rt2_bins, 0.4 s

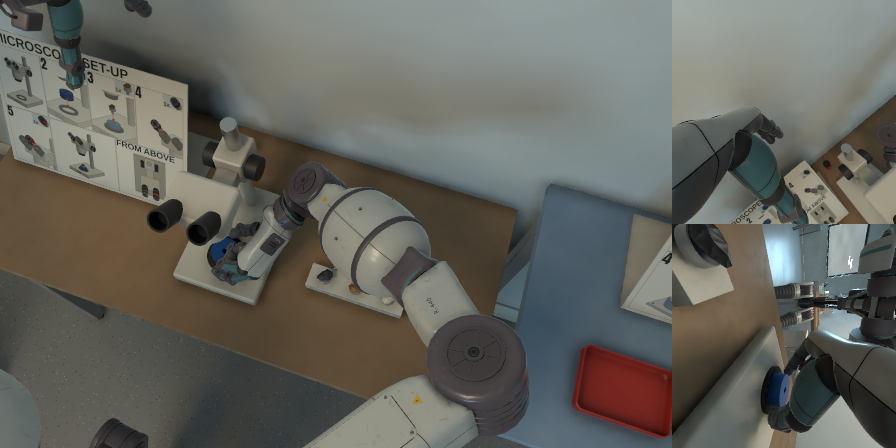R 585 36 53, -12 76 -64, -99 -16 -1, 40, tips 22 16 154, 22 99 154, 9 53 88. L 666 193 497, 0 0 -100, -100 0 0, 119, tips 21 14 152, 30 -130 154, 6 -130 154. Base. Camera 346 -333 1107, 35 18 -92, 48 -88 1

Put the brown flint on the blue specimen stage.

0 134 90 147 126 128 128 164 128 129 128 128 128 128 128 129 130 128 128 128 128 128 128 0 128 128 128 128 128 128 128 128 128 128 128 128
